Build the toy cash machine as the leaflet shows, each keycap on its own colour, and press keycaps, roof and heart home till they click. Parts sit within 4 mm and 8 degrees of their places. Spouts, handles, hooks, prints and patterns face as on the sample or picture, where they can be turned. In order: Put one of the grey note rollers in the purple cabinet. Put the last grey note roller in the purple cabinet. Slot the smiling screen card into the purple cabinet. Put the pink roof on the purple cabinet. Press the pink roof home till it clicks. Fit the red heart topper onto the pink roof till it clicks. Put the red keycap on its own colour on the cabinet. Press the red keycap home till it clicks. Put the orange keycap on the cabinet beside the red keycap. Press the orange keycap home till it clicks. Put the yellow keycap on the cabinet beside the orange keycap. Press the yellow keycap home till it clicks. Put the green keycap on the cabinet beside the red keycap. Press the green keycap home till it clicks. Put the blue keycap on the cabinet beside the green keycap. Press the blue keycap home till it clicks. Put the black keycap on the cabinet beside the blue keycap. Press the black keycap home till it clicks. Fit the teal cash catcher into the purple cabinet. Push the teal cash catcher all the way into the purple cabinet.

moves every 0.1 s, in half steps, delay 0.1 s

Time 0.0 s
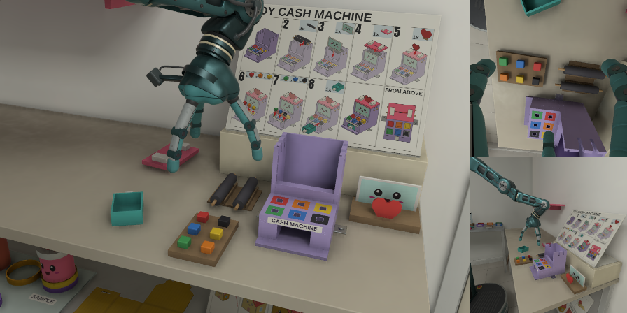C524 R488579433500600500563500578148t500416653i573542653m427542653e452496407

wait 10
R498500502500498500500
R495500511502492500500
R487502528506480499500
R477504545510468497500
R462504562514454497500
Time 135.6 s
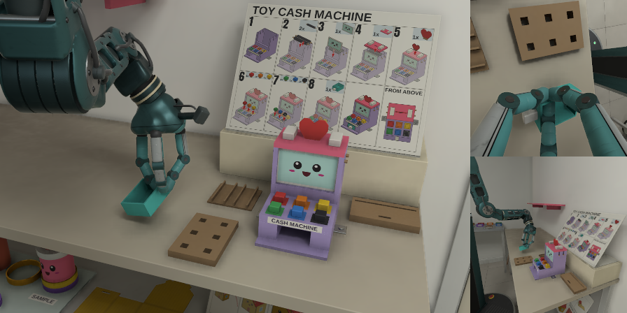C524 R468596431509595469415491449000t500493652i505503651m491505652e449532374

R539492468520560484500
R539494468521560486500
R537494468523560488500
R535496466523560492500
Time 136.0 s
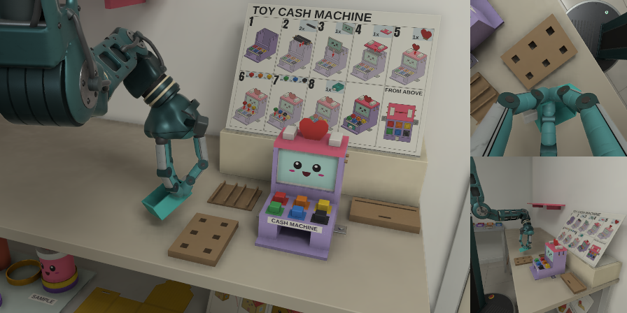C524 R477594424509598482400509496000t500493652i505503651m491505652e450533368

R534496464521560494500t500518489i479488484m523486483
R532498462522562496500t500516490i481489486m521488485
R530498463524562496500t500515491i482490487m520488486
R528498461522562498500
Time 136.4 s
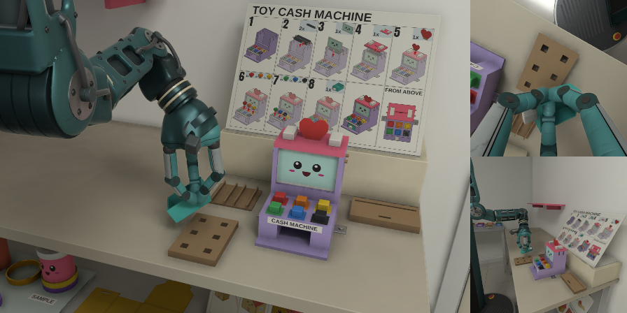C524 R484593417509599496409510541000t500493652i505503651m491505652e450533362

R528498461522560500500t500514492i483490488m519489487
R526500459523560504500
R526502457523560506500
R524504457523560506500
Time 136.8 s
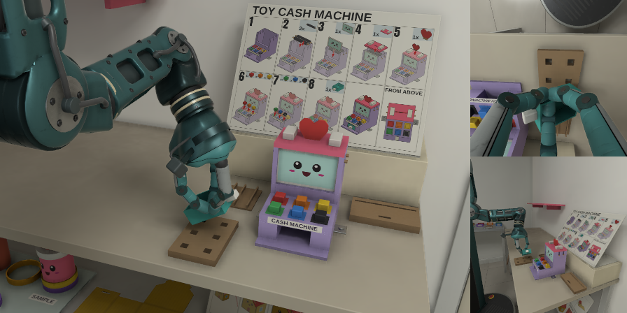C524 R490593409510599509437500577000t500493652i505503651m491505652e449533356

R522504459523560508500
R522506461523560510500
R524508463524560514500
R527512469524558516500
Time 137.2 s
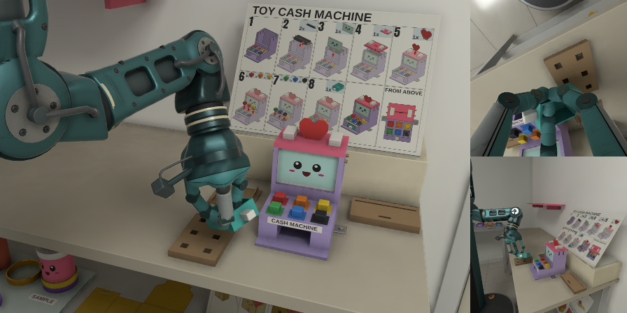C524 R495594400511597521477481596000t500493652i505503651m491505652e445533352

R532514477524558516500t500515491i482490487m520488486
R537518484522558518500t500514492i483490488m519489488
R539522490522556520500
R544526501522556522500
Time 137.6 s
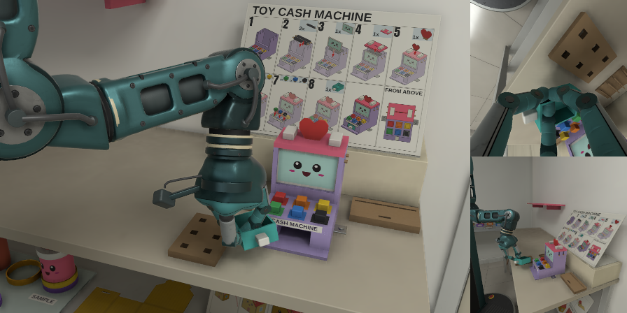C524 R502597395511593534522465591000t500493652i505503651m491505652e445533354

R547530509523554524500m519489487
R542528514520544520500t500515491i482490487m520488486
R532522513516532516500t500517490i480488485m523487484
R517512508507518509500t500516490i482489486m521488485
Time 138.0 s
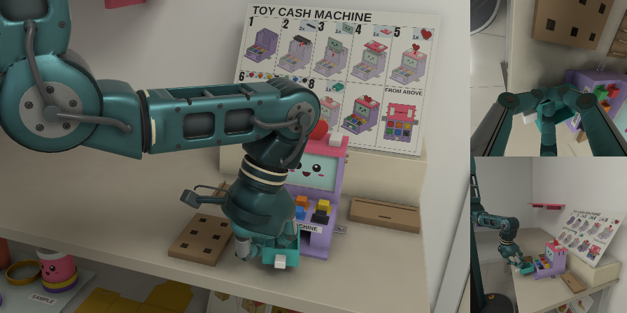C524 R511603397511589545559458569000t500493652i505503651m491505652e455533359

Rt500514492i483490488m519489487
hold
hold
R501508506498498496500
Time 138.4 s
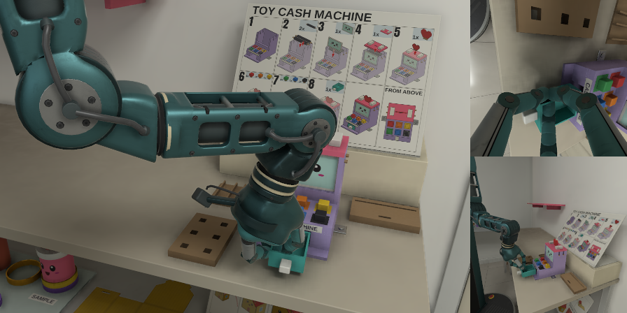C524 R513604398511588547566459562000t500493652i505503651m491505652e458533360

R501514510496498496500
R503510510496498496500
R503504508
R505500506
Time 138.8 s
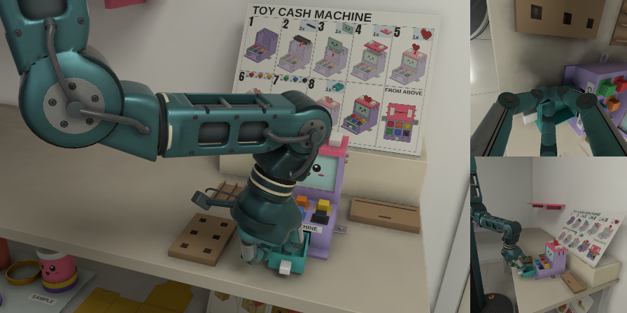C524 R513606399512589545565459564000t500493652i505503651m491505652e458533360

R505500506
R503500512502504500500
R502502520502508500500
R503502526502510500500
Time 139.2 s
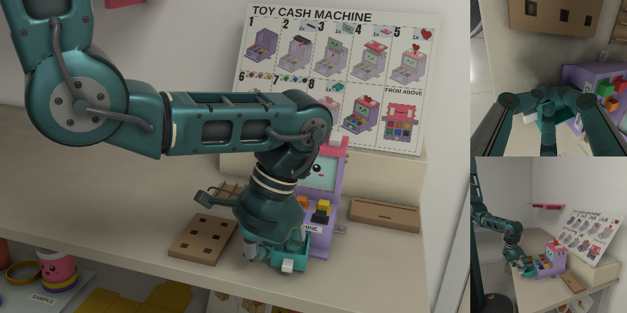C524 R514606401513588545565458563000t500493652i505503651m491505652e459533361

R503500528502508500500
R500500520502506500500
hold
hold
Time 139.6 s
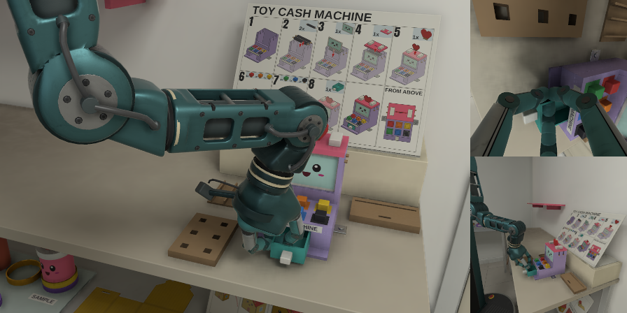C524 R515606406516588545569457559000t500493652i505503651m491505652e460533362

hold
Rt500512493i486492490m517490489
Rt500504496i494497495m509495494
Rt500494500i505503500m499501499
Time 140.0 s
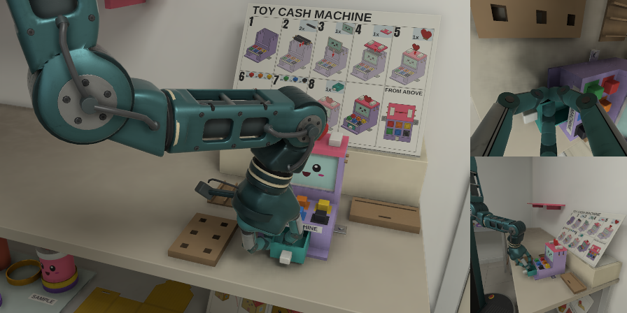C524 R515606406516588545569457558000t500493652i506503651m490505652e460533362

Rt500491500i508505501m496503500
Rt500491502i509505502m495503501
Rt500494501i508504502
Rt500498501i503502501m498501501
